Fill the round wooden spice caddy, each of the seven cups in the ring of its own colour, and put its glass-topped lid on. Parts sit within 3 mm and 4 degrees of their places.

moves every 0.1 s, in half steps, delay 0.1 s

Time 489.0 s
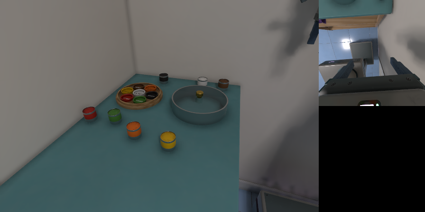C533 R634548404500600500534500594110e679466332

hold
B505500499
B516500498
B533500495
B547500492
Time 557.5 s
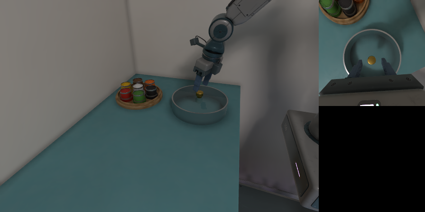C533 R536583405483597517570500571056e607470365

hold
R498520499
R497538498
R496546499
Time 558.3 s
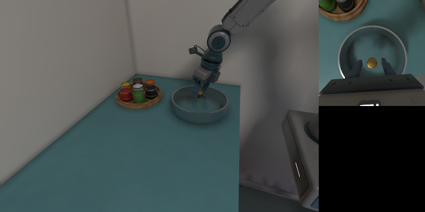C533 R535591405483597517570500571056e602473368

R501500498500500500464
hold
hold
hold
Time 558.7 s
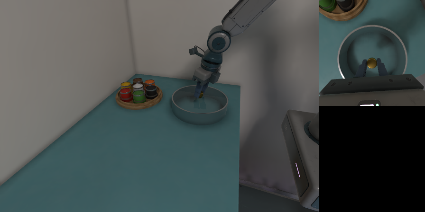C533 R535592405483597517570500571029e602472368

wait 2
R499480502
R496458502
R484430509
R468416515
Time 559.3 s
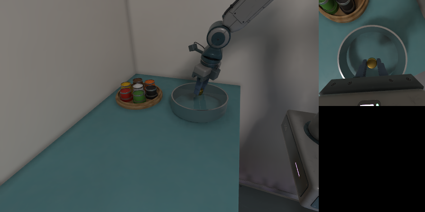C533 R534585405483597517570500571029e605471366

R442420528
R421438538
R406464545
R400482548
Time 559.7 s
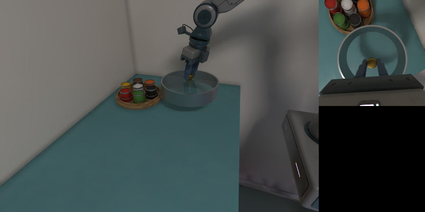C533 R520572412484597517570500571029e600473370

R399492549501498503500
R397496548e427552550
R397498548e426558549
R397498548e424566545
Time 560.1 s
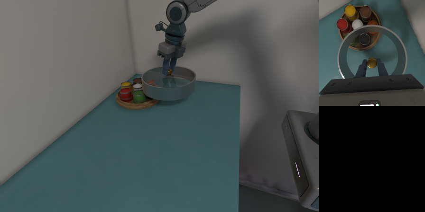C533 R496572423483597516570500572029e585484379

R398496547
R398498547502498501500
R401500546
R409502542
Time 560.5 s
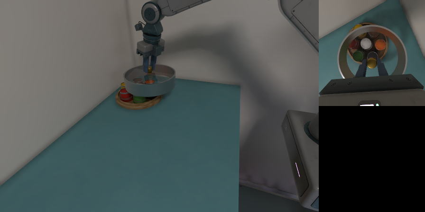C533 R476572432484597516569500572029e568501387

R430504532
R454506522
R476502510
R492498504
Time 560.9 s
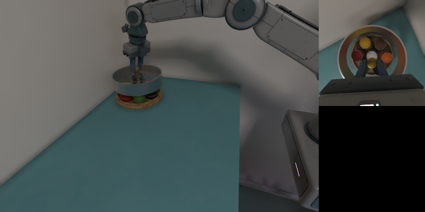C533 R468574435483597516569500572029e559516390

hold
hold
hold
R503524499
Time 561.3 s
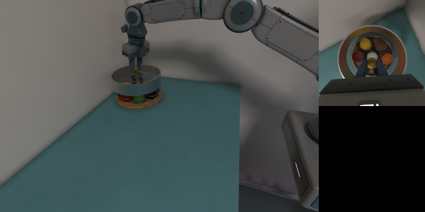C533 R468574435483597517569500572029e559516390

R504550501
R504560501
R502548501
R503534499
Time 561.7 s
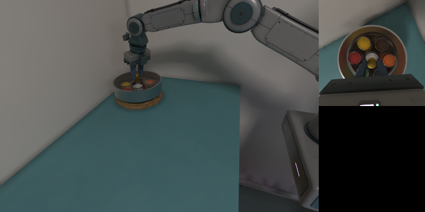C533 R468585435483597517569500572029e559517390

R503524499
hold
hold
R500498500
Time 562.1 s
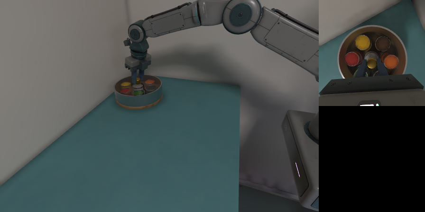C533 R468588435483597517569500572029e558517390

hold
hold
R500502500500500500517
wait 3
R500486500500500500514
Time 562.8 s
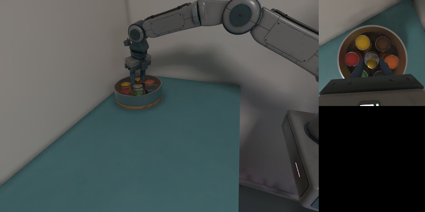C533 R468588435483597517569500572046e558518391

R500464500
R504432498500500500530
R512408493
R520392489500500500521
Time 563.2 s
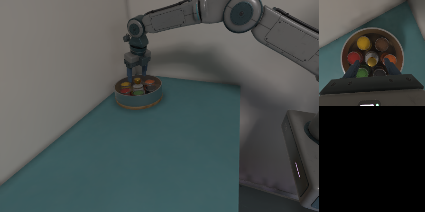C533 R469579435483597517569500572090e560514389

R527390485
R528404483
R527428485
R521458490
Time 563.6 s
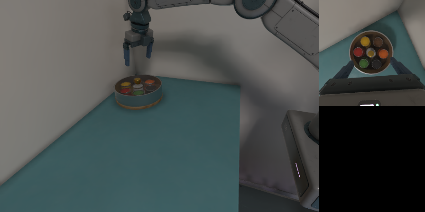C533 R475557432482597517569500572110e565504386

R511482495
R503496499
hold
hold
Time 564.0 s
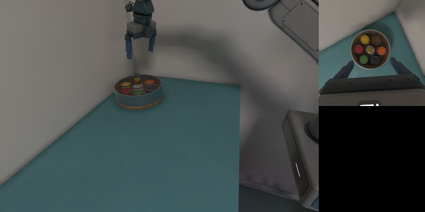C533 R476555431482597517569500572110e567503386

hold
hold
hold
hold
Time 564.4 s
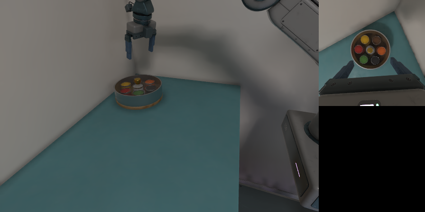C533 R476555431483597517569500572110e567503386

hold
hold
hold
hold
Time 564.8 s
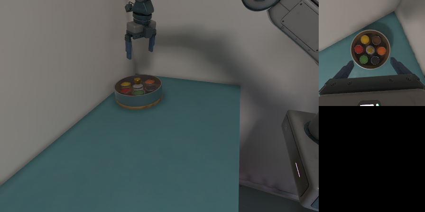C533 R476555431483597517569500572110e567503386

done
